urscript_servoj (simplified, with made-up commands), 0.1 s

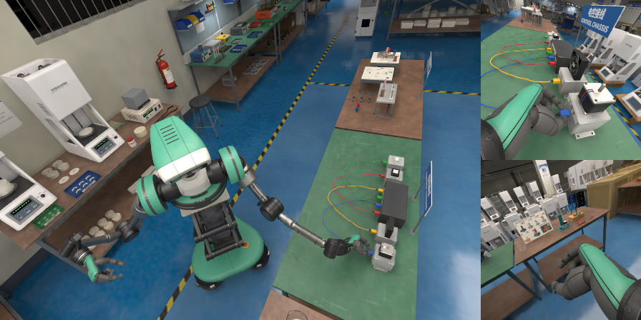R joints 4 40 63 122 103 -99 32, 361 -381 284, 8 79 -61, 100 -9 1, 18, tips 15 24 124, 15 70 125, 6 43 74, -10 40 66, -21 39 60. L joints 53 17 18 58 -50 -79 132, 607 626 45, 52 52 -68, 74 -67 5, 3, tips 13 -37 122, 15 -65 125, 7 -45 63, -10 -43 56, -22 -42 51. Torso joints 152. Base. Camera 945 102 1170, -72 13 -68, 33 93 -18
right: servoj([0.0712, 0.7015, 1.0939, 2.1224, 1.7990, -1.7363, 0.5552])
right: rq_move(207)
right: set_thumb([0.015, 0.024, 0.124])
right: set_index([0.015, 0.070, 0.125])
right: set_middle([0.006, 0.043, 0.074])
right: set_ring([-0.010, 0.040, 0.066])
right: set_little([-0.021, 0.039, 0.060])
left: servoj([0.9310, 0.2916, 0.3063, 1.0129, -0.8661, -1.3708, 2.3078])
left: rq_move(247)
left: set_thumb([0.013, -0.037, 0.122])
left: set_index([0.015, -0.065, 0.125])
left: set_middle([0.007, -0.045, 0.063])
left: set_ring([-0.010, -0.043, 0.056])
left: set_little([-0.022, -0.042, 0.051])
set_torso([0.152])
set_base([0.000, 0.000, 0.0000])

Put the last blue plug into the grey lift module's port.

right: servoj([0.0711, 0.7010, 1.0948, 2.1223, 1.7995, -1.7369, 0.5549])
left: servoj([0.8658, 0.2646, 0.3159, 1.1942, -0.8567, -1.4474, 2.2190])
left: rq_move(230)
left: set_thumb([0.013, -0.029, 0.123])
left: set_index([0.015, -0.071, 0.125])
left: set_middle([0.007, -0.044, 0.065])
left: set_ring([-0.010, -0.042, 0.057])
left: set_little([-0.021, -0.041, 0.052])
set_base([0.000, 0.000, 0.0002])
